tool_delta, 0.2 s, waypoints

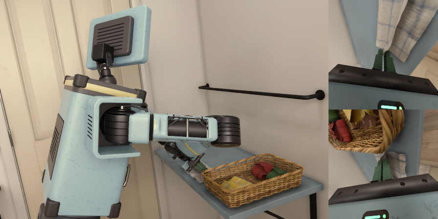R 124 496 1127, 59 76 26, -73 64 -23, 2. L 65 499 1330, 55 73 39, -75 64 -14, 7. Base. Camera 1352, -2 17 98, 99 13 0

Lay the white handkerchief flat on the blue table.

R500520499499500500498 L504519502499501499499 B500500500
